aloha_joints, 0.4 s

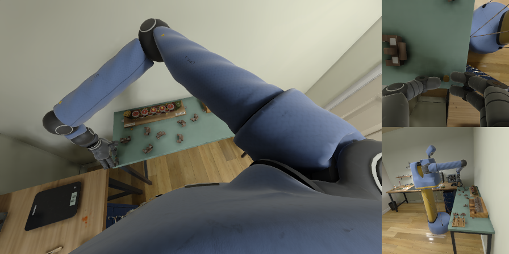R joints 91 -16 -111 96 -69 -1 22, 485 333 815, 0 -1 -100, -100 0 0, 17, tips 0 -21 159, 15 19 160, -15 19 160. Torso joints 731. Base. Head -16 57. Camera 124 -19 1533, 52 -15 -84, -27 -96 0
[1.591, -0.286, -1.942, 1.680, -1.203, -0.020, 0.384, 0.11, 0.000, -0.021, 0.159, 0.015, 0.019, 0.160, -0.015, 0.019, 0.160, 0.731, 0.000, 0.000, 0.000, -0.278, 0.995]

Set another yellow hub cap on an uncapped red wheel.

[1.579, -0.292, -1.966, 1.669, -1.183, -0.031, 0.378, 0.06, 0.000, -0.016, 0.159, 0.015, 0.014, 0.160, -0.015, 0.014, 0.160, 0.731, 0.000, 0.000, 0.000, -0.277, 0.994]
